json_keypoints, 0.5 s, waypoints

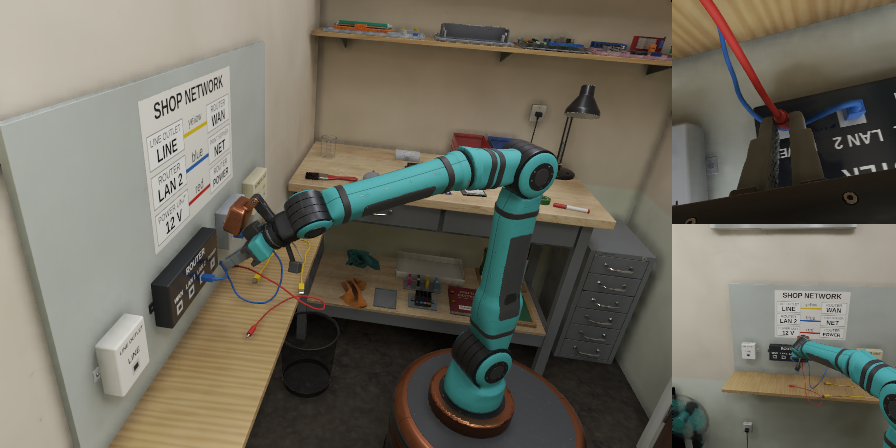R 732 267 147, 77 -2 -64, 3 100 0, 11. Camera 411 1151 713, 9 -89 -44, -99 -13 7
{"arm": {"points": [639.2, 269.9, 223.1, 731.4, 251.8, 146.9, 732.3, 282.3, 146.8]}}

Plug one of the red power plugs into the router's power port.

{"arm": {"points": [615.2, 277.3, 260.4, 676.4, 264.7, 157.5, 677.1, 284.8, 157.4]}}
